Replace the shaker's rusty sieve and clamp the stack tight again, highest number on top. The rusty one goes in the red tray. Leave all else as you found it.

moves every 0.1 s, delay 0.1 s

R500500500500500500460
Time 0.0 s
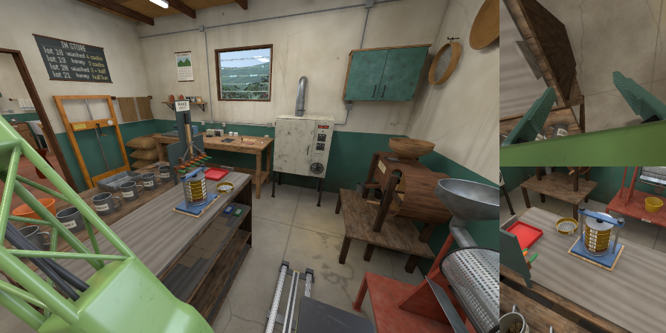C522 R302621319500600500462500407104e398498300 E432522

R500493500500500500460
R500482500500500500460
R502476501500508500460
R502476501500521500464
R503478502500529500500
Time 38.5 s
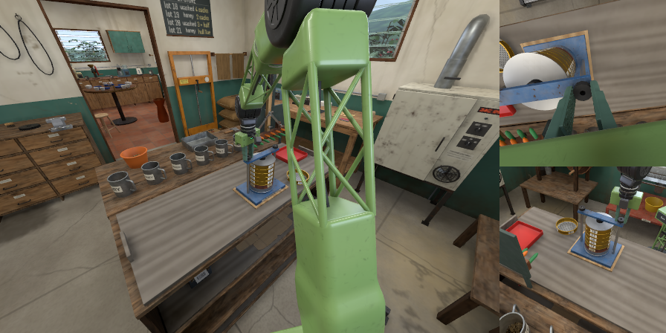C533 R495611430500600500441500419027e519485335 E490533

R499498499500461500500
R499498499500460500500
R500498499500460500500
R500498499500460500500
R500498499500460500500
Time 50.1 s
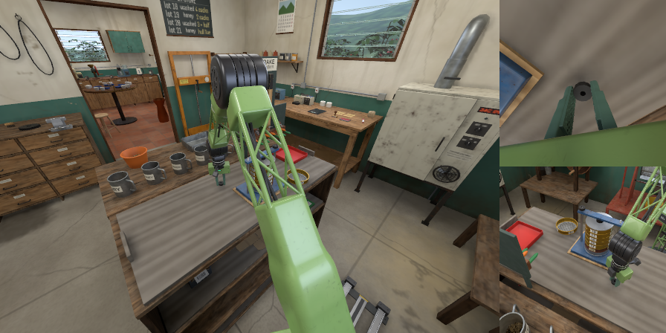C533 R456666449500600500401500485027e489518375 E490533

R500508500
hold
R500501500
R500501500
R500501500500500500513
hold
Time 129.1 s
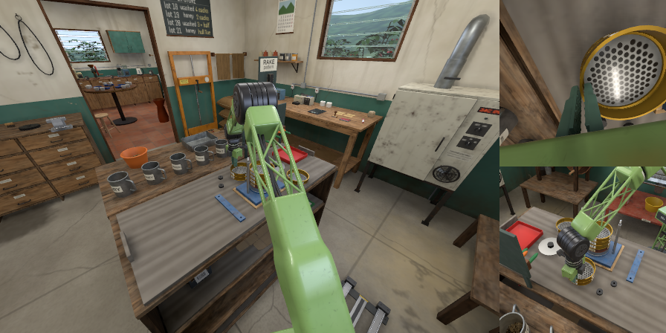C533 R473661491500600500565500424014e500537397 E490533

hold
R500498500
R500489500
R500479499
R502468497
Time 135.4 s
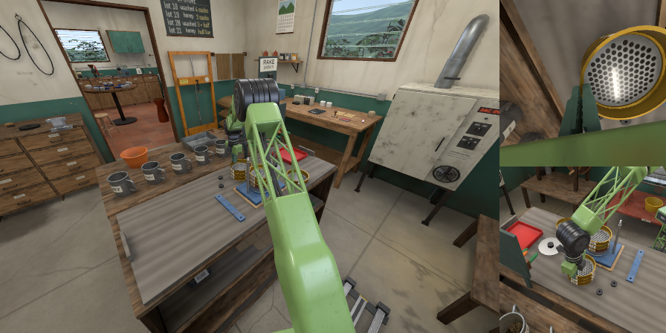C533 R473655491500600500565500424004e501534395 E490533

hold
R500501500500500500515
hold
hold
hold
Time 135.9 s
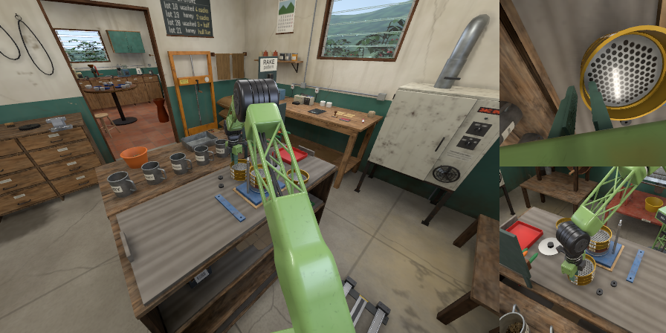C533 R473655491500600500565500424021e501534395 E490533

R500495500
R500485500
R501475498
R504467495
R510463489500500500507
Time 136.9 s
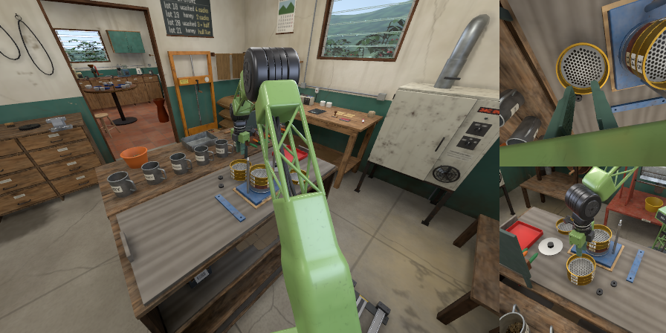C533 R487628475500600500565500424028e511511375 E490533

R533497463
R531509464
R525516471
R516518481
R507515491
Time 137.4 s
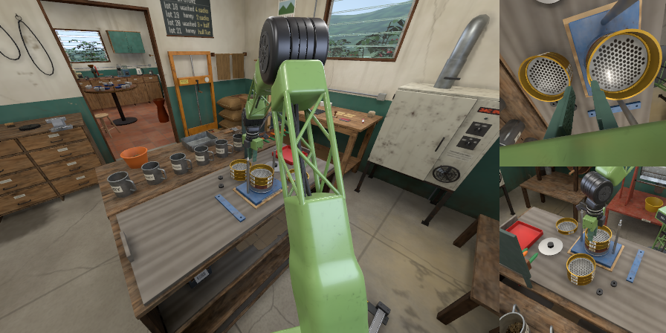C533 R502633458500600500565500424028e519502365 E490533

R502507497
hold
hold
hold
hold
R500509500
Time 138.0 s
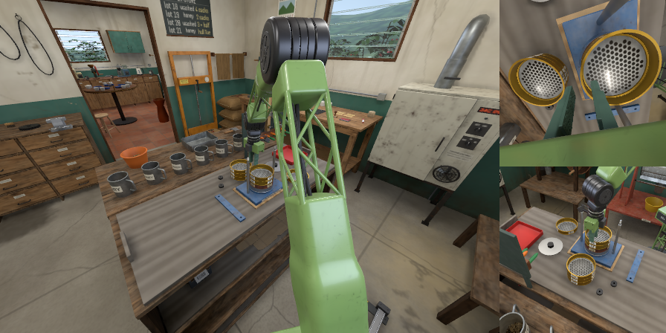C533 R502634457500600500565500424028e519502366 E490533

R500517500
R500520501
R500517500
R500510501
R500503500
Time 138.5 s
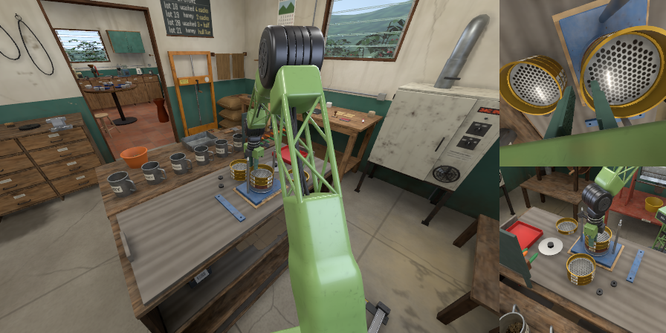C533 R502643457500600500565500424028e519506370 E490533

hold
R500500500500500500472
hold
hold
hold
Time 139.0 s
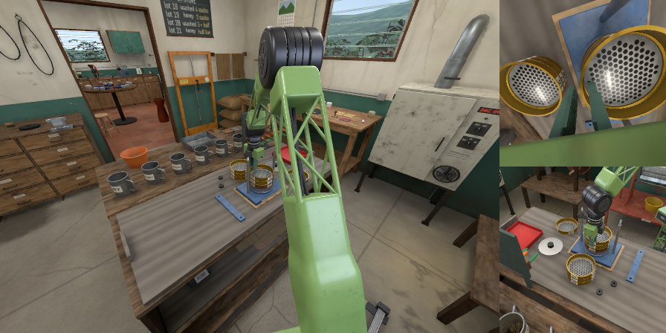C533 R502643457500600500565500424007e519506370 E490533

hold
hold
hold
hold
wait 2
R500493500
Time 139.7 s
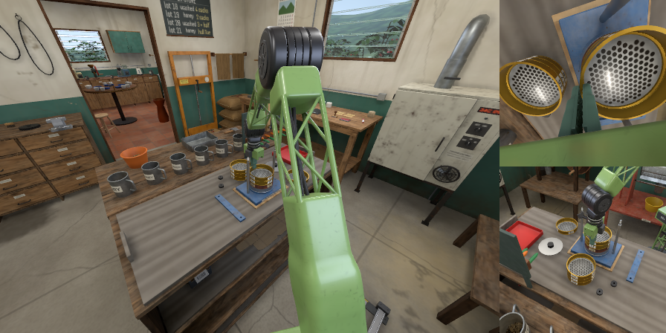C533 R502643457500600500565500424004e519506370 E490533

R499485501
R496478504
R491476510
R481477520
R473480529
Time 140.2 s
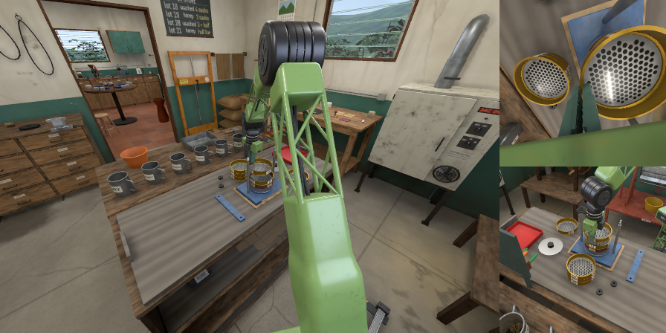C533 R499633461500600500565500424004e518504367 E490533

R468490535
R468498536
R468509537
R470517535
R473525532
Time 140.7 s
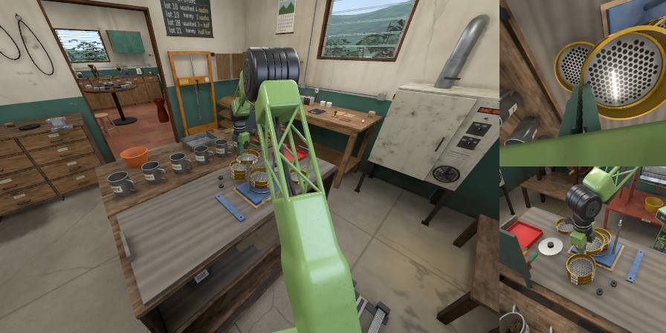C533 R482632480500600500565500424004e509515379 E490533

R477528528
R485526519
R493521510
R498511503
hold
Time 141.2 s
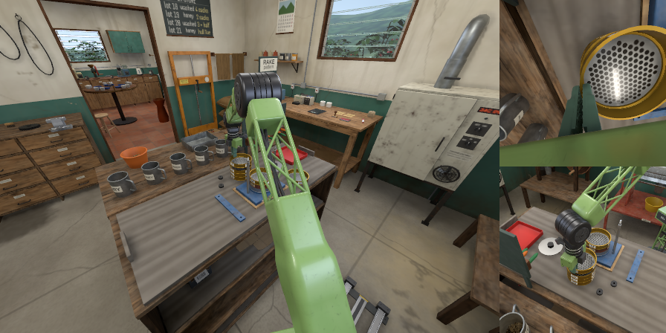C533 R473645491500600500565500424004e502530391 E490533

hold
R500499500
hold
R500503500
R500506500
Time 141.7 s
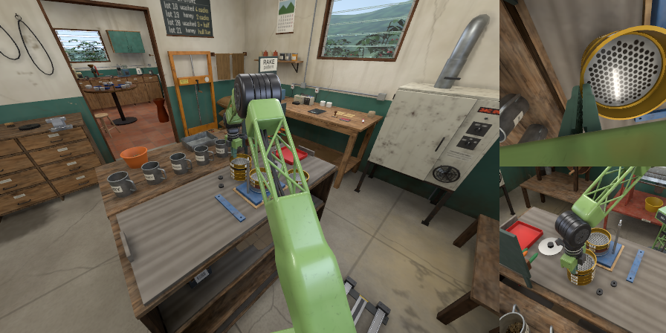C533 R473645491500600500565500424004e502530392 E490533

R500509500
R500509500
R500505500
hold
hold
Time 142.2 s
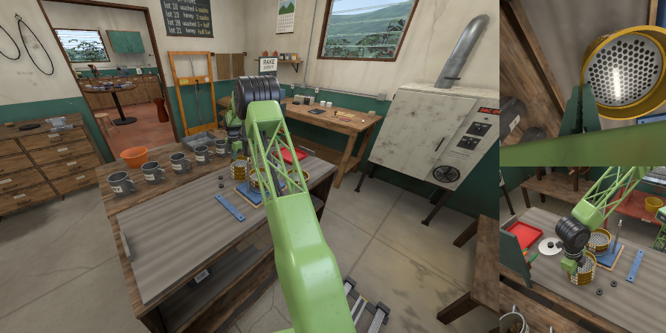C533 R473649491500600500565500424004e501532393 E490533

R500501500500500500515
hold
hold
hold
R500495500
R500486500
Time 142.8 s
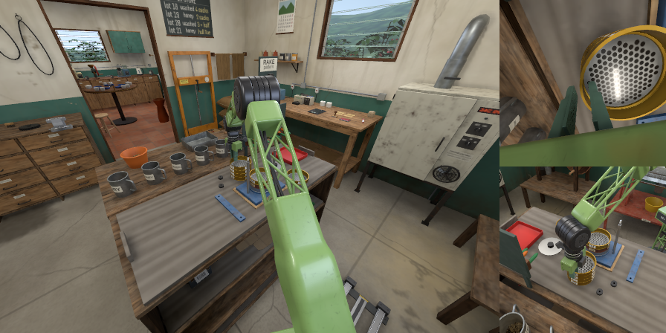C533 R473649491500600500565500424021e501532393 E490533

R502477498
R505473495
R511473488500500500507
R520473478
R527475469
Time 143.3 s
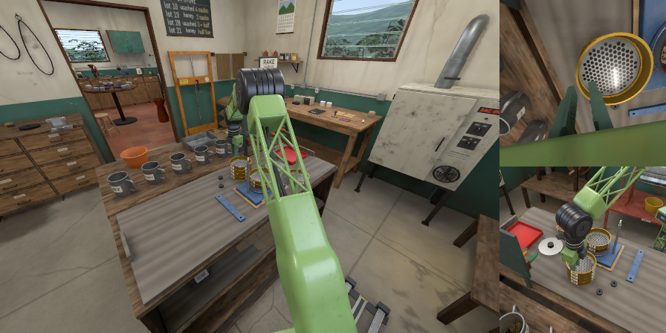C533 R476638489500600500565500424025e504525387 E490533

R530483464
R531493463
R532500462
R531508464
R528517467
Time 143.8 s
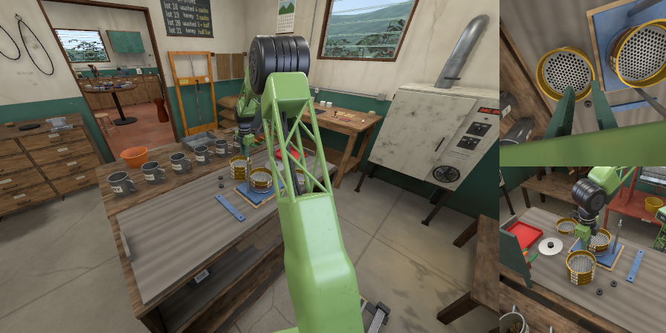C533 R492630469500600501565501424028e514508372 E490533

R523522474
R515520484
R507514493
R502507498
hold
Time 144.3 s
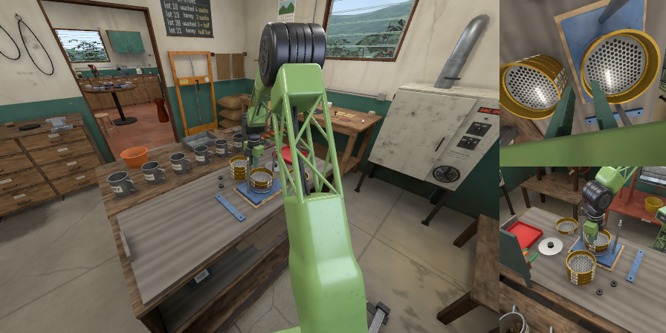C533 R503640457500600500565500424028e519504368 E490533

hold
hold
R500509500
R500517501
R500520501
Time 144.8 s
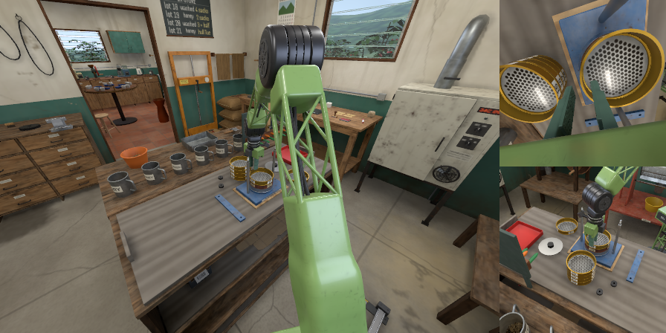C533 R502644457500600500565500424028e518506370 E490533

R500517500
R500510500
hold
R500499500
R500500500500500500472
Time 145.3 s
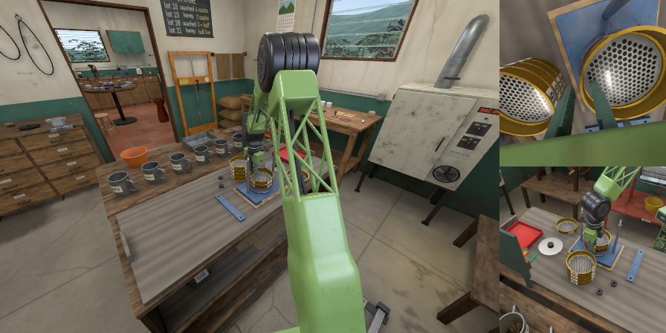C533 R502649457500600500565500424028e518508373 E490533

hold
hold
hold
hold
hold
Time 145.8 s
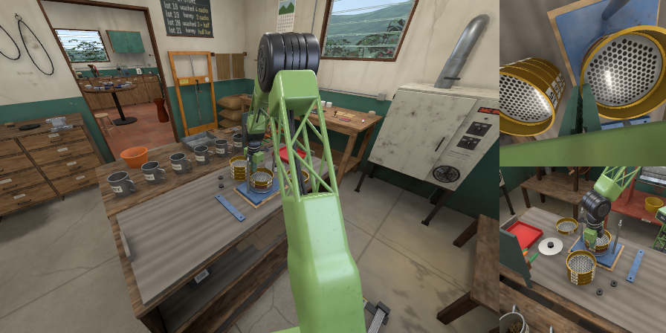C533 R503649457500600500565500424004e518508373 E490533

hold
hold
R500493500
R499485501
R497477504
R492474508
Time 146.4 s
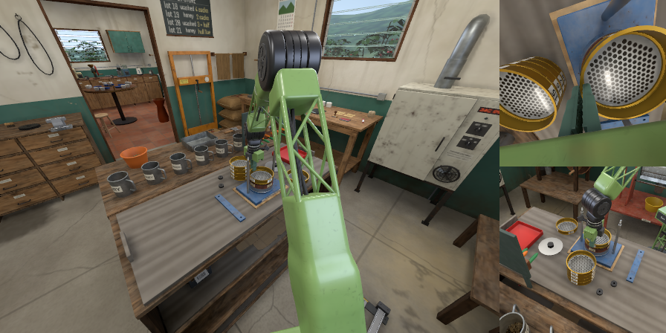C533 R502644458500600500565500424004e518506370 E490533

R485471517
R477469525
R471475531
R469483534
R468494536
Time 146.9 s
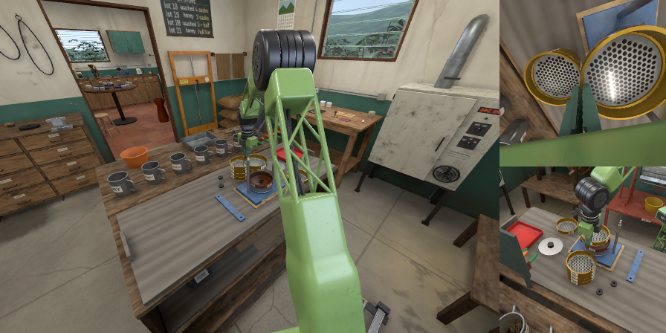C533 R491629471500600500565500424004e512510374 E490533

R467503536
R470513535
R474520532
R482522523
R490519512
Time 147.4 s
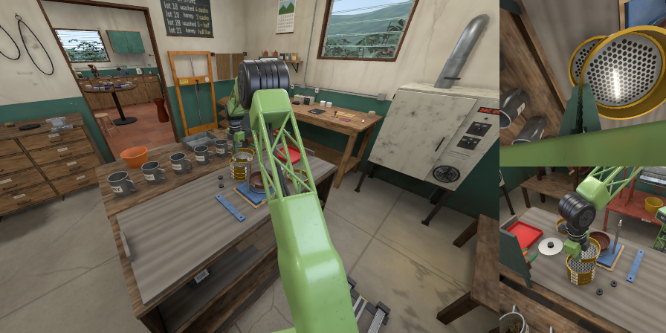C533 R476633488500600500565500424004e504523386 E490533

R497510504
hold
hold
hold
R500500500
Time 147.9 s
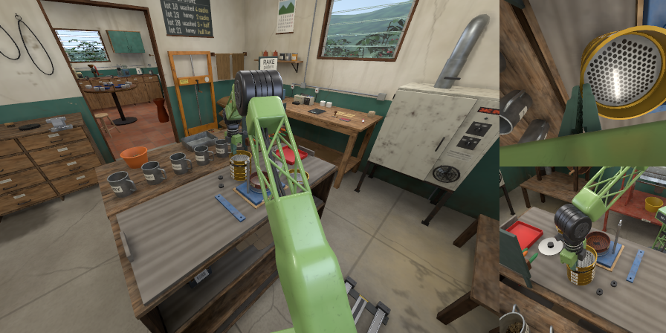C533 R473639491500600500565500424004e502528390 E490533

R500502500
R500505500
R501507500
R501509500
R500508500
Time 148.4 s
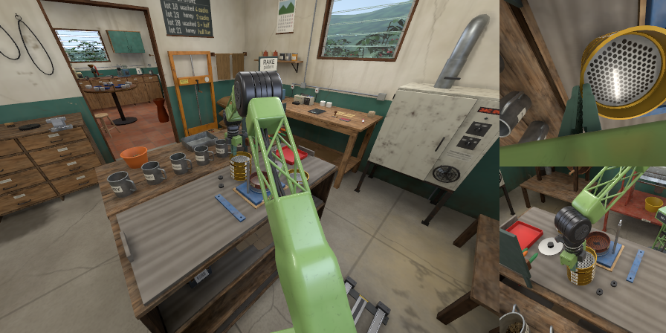C533 R473642491500600500565500424004e502529391 E490533

hold
hold
hold
R500501500500500500515
hold
hold
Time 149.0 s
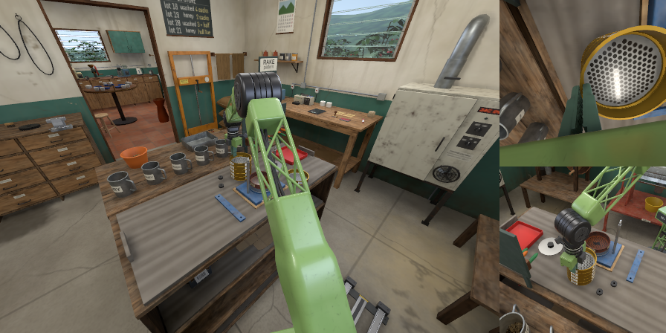C533 R473643491500600500565500424008e502530391 E490533

hold
R500495500
R500485500
R502478498
R504476495
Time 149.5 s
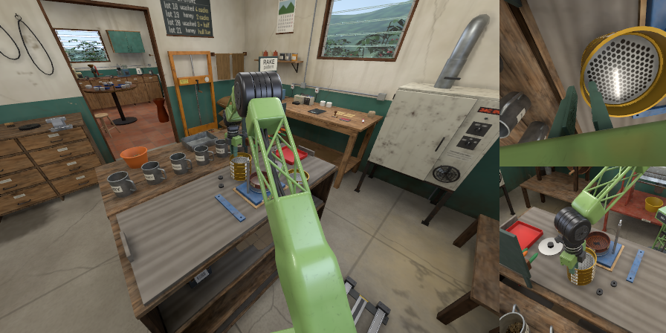C533 R473639491500600500565500424021e502527389 E490533

R510476487500500500507
R519477474
R526481465
R528486461
R528491460
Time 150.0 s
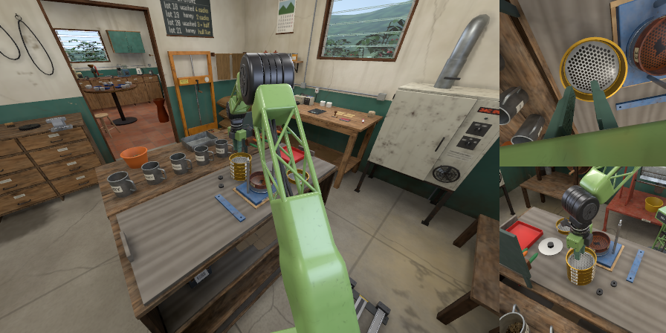C533 R481628481500600500565500424028e508516379 E490533

R528495458
R529501458
R529506459
R530509460
R531512462
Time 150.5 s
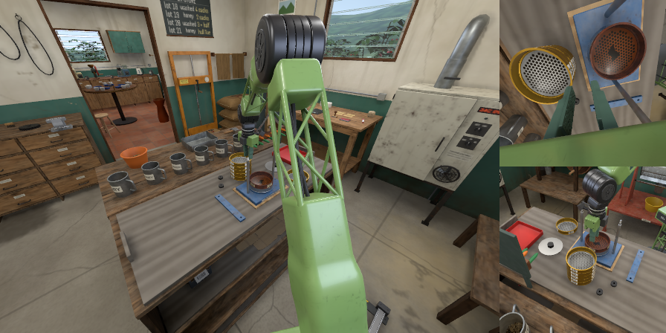C533 R499627455500600501565500424028e519498360 E490533

R533515465
R534519468
R534522472
R533525476
R527526482
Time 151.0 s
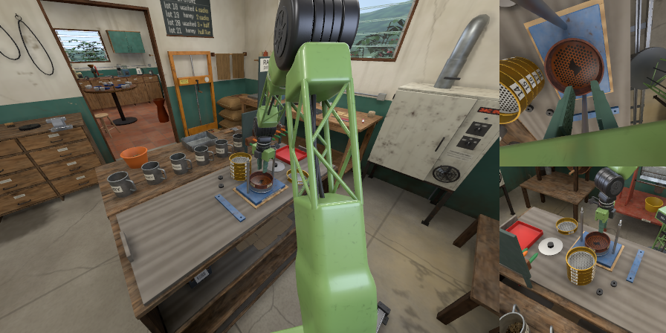C533 R515636439500600500565500424028e526494354 E490533

R517523489
R507516495
hold
R501500499
hold
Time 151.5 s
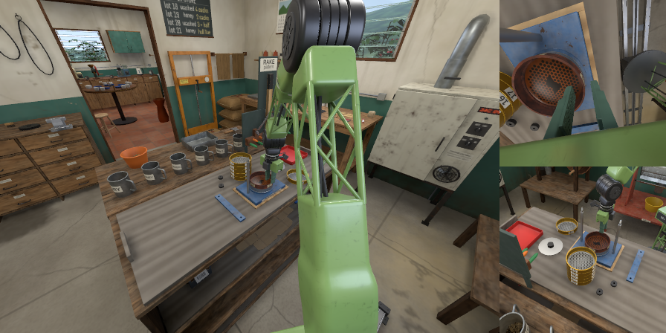C533 R523646433500600500565500424028e530496357 E490533

hold
R500508501
R499517500
R499520501
R500517500
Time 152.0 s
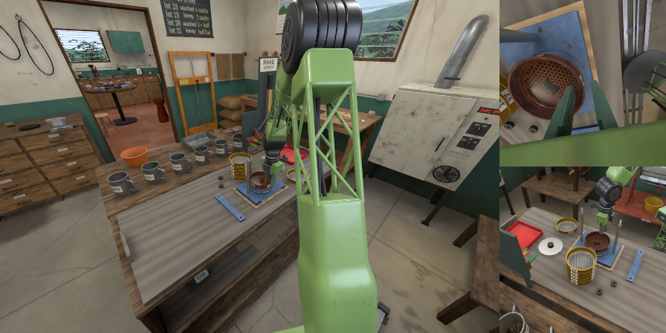C533 R523651433500600500565500424028e530498361 E490533

R500511500
hold
hold
R500500500500500500472
hold
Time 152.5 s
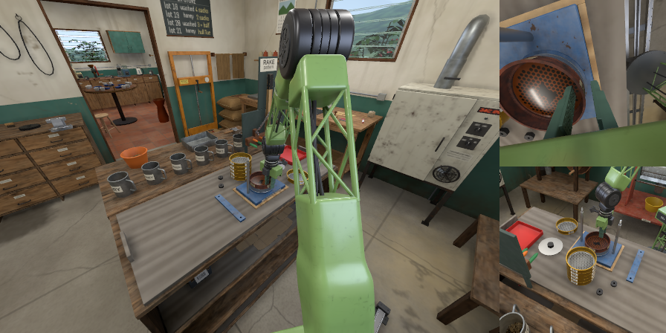C533 R523655433500600500565500424028e529499363 E490533

hold
hold
hold
hold
hold
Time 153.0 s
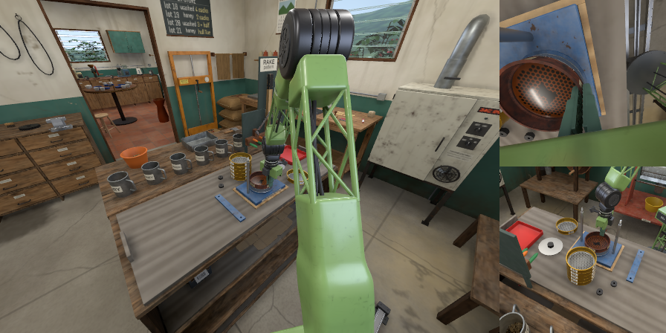C533 R523655433500600500565500424004e529500363 E490533

hold
R500492500
R500483500
R497473502
R493466507500503500500
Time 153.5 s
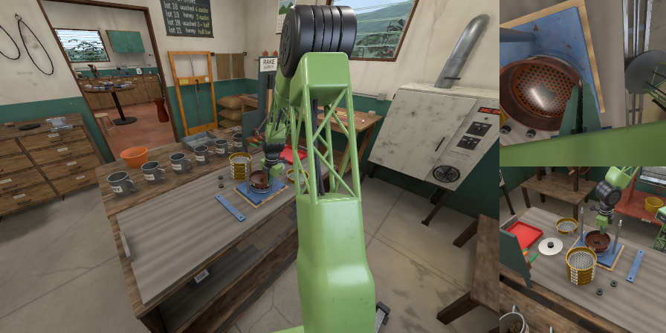C533 R523650433500600500565500424004e529497359 E490533

R487461514500510500500
R483459523501516500500
R484463533500519500500
R489470541500519501500
R498481548500519501500
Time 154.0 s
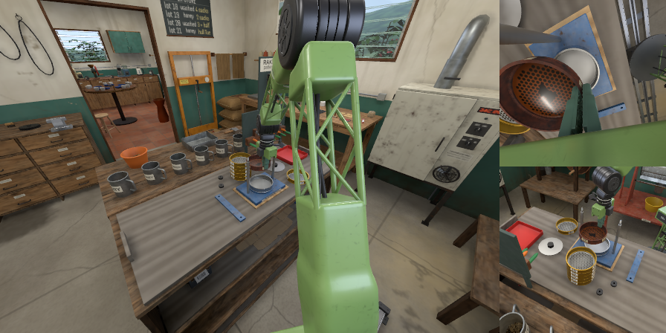C533 R517631443501600499547499412004e527494355 E490533

R507489551501520500500
R515498551501520500500
R521503550501519500500
R524507549501519500500
R525511547501520500500
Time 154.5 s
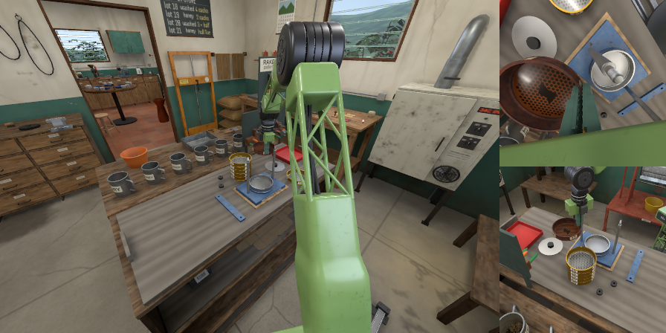C533 R522625470500600499511499401004e529505371 E490533

R526513545501520500500
R528515545501519500500
R528516544501519500500
R529517543501519500500
R529519542501519500500
